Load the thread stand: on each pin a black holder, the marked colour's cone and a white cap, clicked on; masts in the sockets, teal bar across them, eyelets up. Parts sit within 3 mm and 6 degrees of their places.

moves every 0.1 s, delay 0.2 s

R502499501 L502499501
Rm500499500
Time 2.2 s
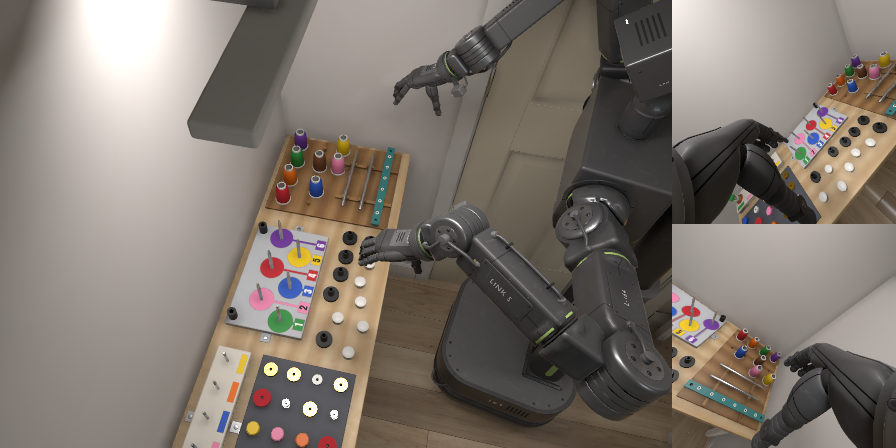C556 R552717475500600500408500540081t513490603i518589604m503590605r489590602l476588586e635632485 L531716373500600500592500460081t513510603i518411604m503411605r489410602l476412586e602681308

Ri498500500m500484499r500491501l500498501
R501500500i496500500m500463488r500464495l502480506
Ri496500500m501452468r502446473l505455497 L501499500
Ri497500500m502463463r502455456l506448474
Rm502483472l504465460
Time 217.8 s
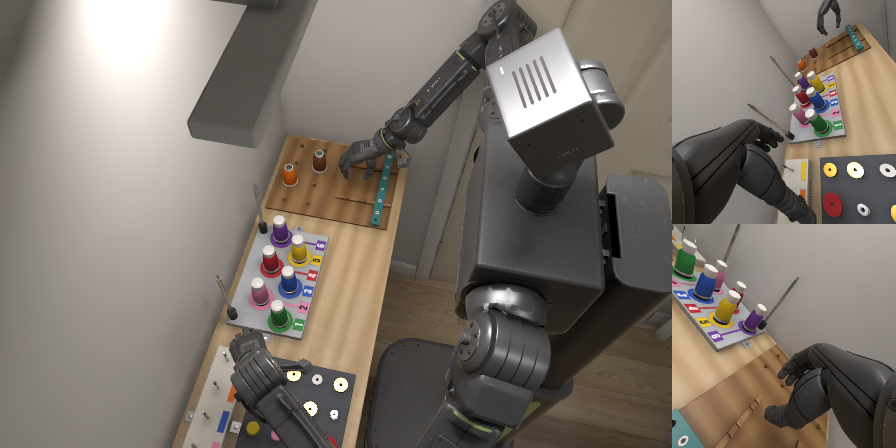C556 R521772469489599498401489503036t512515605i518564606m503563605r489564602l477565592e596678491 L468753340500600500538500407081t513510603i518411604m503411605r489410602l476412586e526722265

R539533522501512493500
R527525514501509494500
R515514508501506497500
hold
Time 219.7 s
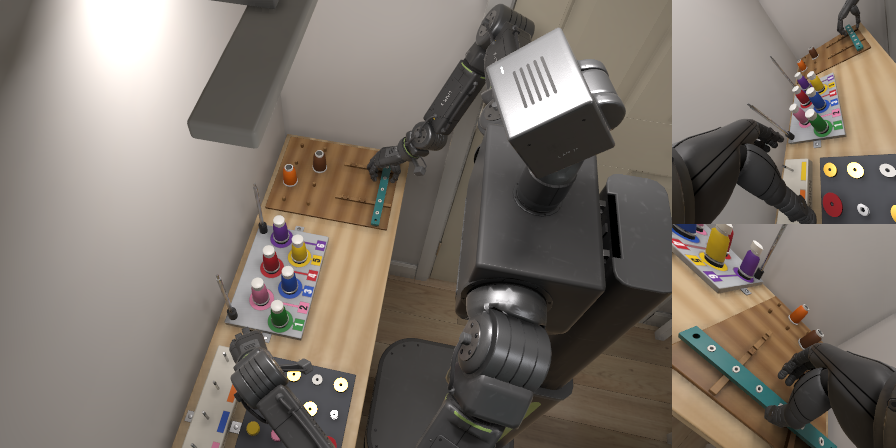C556 R539790480500600500402500522035t512516605i518563606m503563605r489564602l477565592e595681491 L469753340500600500538500407081t513510603i518411604m503411605r489410602l476412586e526722265

R501506499t499500500i500494500m500495500r500495500l500497500
Rt500499500i500494500m500495500l500497500
Ri500499499m500495500r500495500l500496500
Rm500495500r500496500l500495500
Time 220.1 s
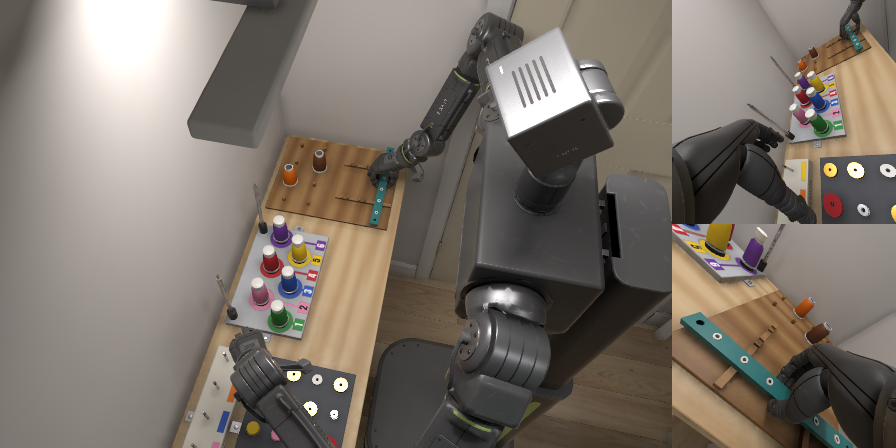C556 R539795480500600500403500523021t513523605i518556606m503557605r489558602l477562592e592685491 L468753340500600500538500407081t513510603i518411604m503411605r489410602l476412586e526722265

Rm500495500r500496500l500495500
Rt500506499i500496500m500500499r500494500l500492500
Rt500508498l500493500
Rr500497500l500494499
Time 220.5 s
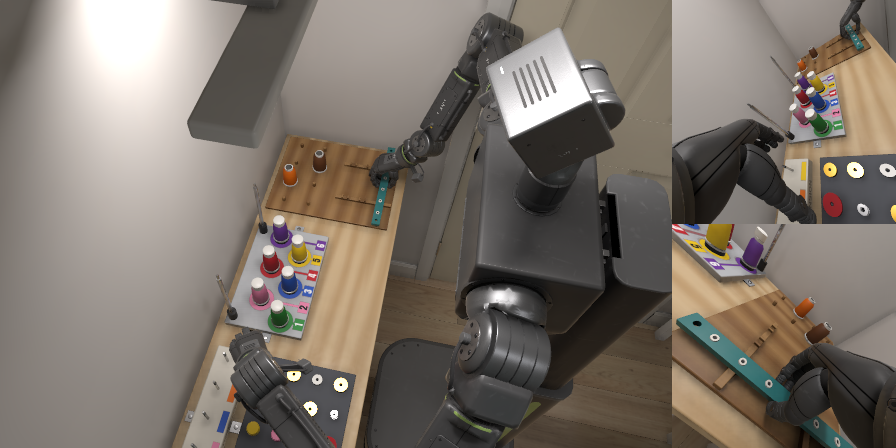C556 R539796480500600500403500523021t513520605i518554605m503552606r489553602l477556592e592685491 L468753340500600500538500407081t513510603i518411604m503411605r489410602l476412586e526722265

Rt500506499m500499500r500499500
Rr501498499
hold
hold
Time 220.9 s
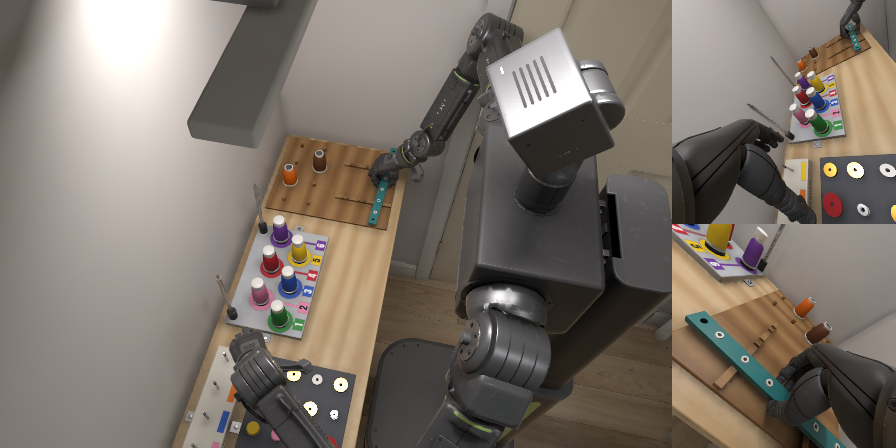C556 R539795480500600500403500523019t513521605i518553606m503553605r489551603l477549591e592685491 L468753340500600500538500407081t513510603i518411604m503411605r489410602l476412586e526722265

R501489499
R499477498t499506499r500499500
R492461492
R482451484500499500500
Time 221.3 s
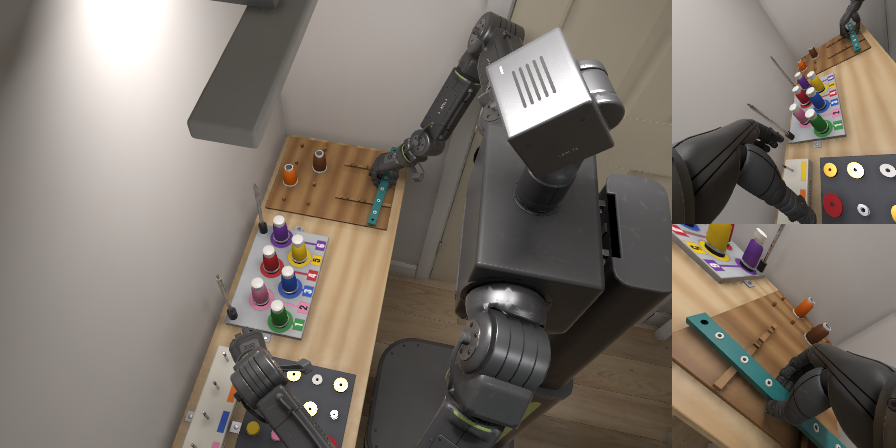C556 R539794480500600500403500523019t513521605i518553606m503552605r490551602l477548591e592685491 L468753340500600500538500407081t513510603i518411604m503411605r489410602l476412586e526722265

R471450475
R462455467
R457462462
R454467459500498500500
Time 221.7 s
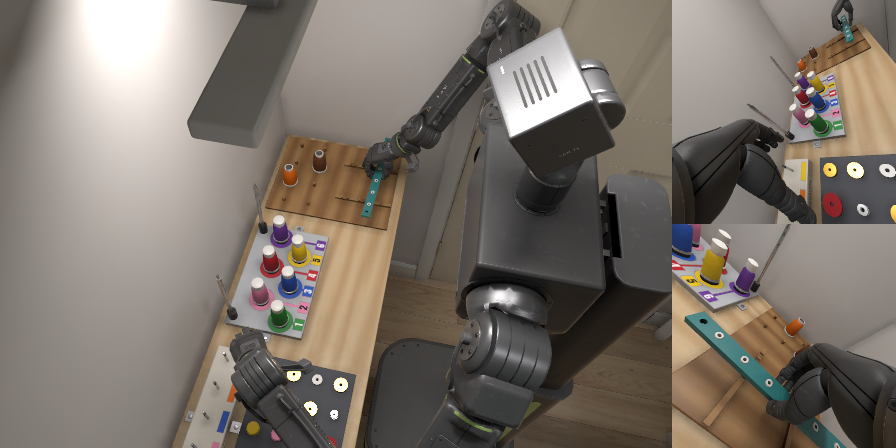C556 R532778475500600500403500522019t513521605i518553606m503553605r490551603l477548591e598678491 L469753340500600500538500407081t513510603i518411604m503411605r489410602l476412586e526722265

R453469458
R452470457e460513502
R452470457499499500500e454512500
R452470457500498500500e448510497
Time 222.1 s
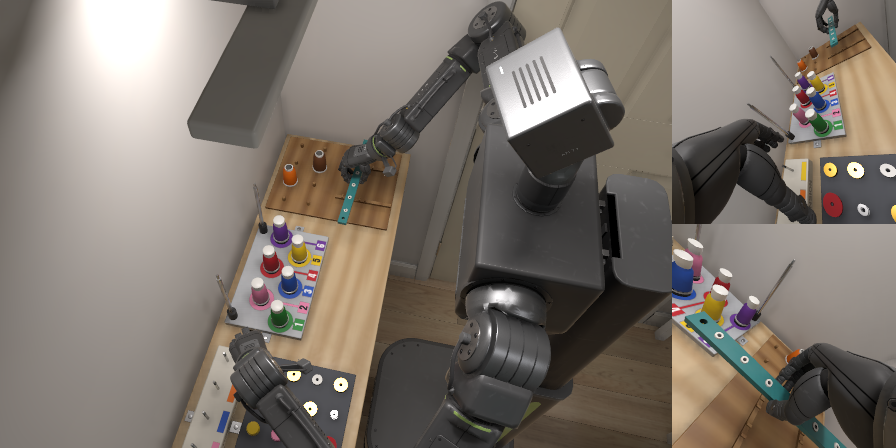C556 R516767461500600500402500521019t513521605i518553606m503553605r490551603l477549591e592680492 L468753340500600500538500407081t513510603i518411604m503411605r489410602l476412586e526722265

R452470458e445508494
R452470458
R452470458
R452470457500499501500
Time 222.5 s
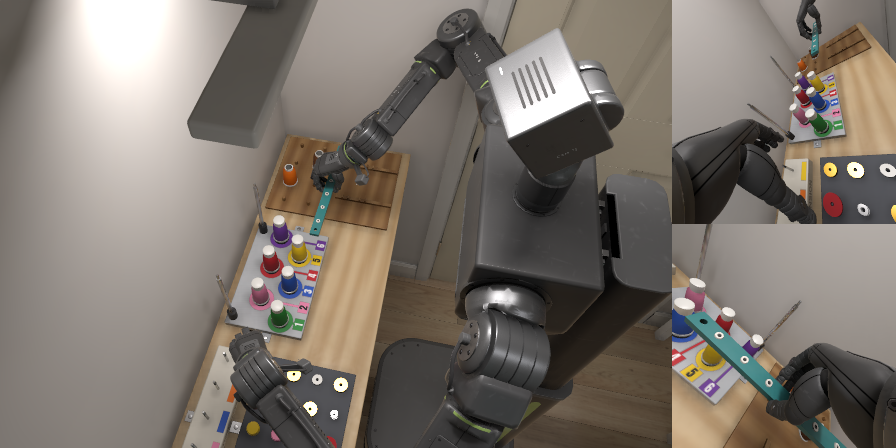C556 R499757447500600500402500519019t513521605i518553606m503553605r490551603l477549591e575684491 L468753340500600500538500407081t513510603i518411604m503411605r489410602l476412586e526722265

R451471458
R451472458500499501500
R450474458500499500500e443495470
R449477459i500496499r500497499e445494466
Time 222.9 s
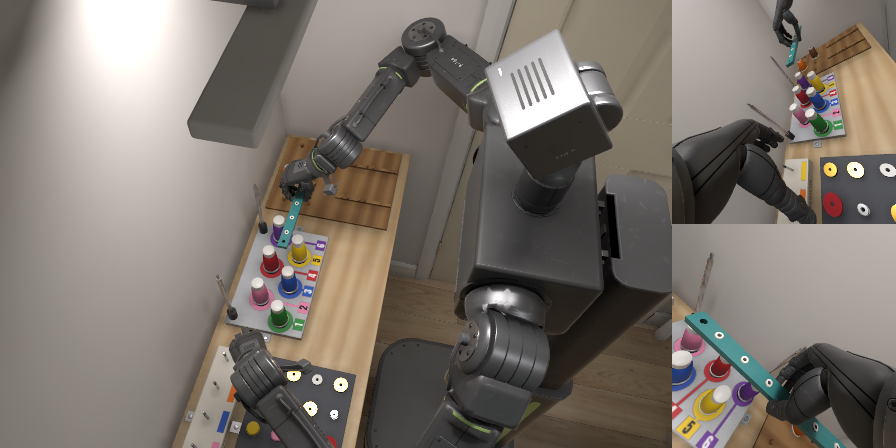C556 R481748433500600500402500519019t513521605i518553606m503553605r490551603l477549591e555685486 L468753339500600500538500407081t513510603i518411604m503411605r489410602l476412586e526723265

R446482460500499501500e447494462
R446490463
R453497470
R464501479
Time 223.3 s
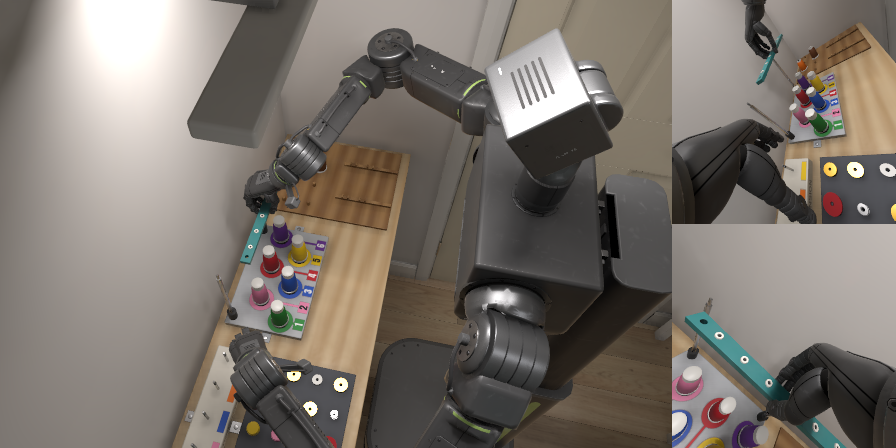C556 R463741419501600500402501518019t513521605i518552606m503552605r489551603l477549591e536684475 L468753339500600500538500407081t513510603i518411604m503411605r489410602l476412586e526722265

R479502489
hold
hold
hold
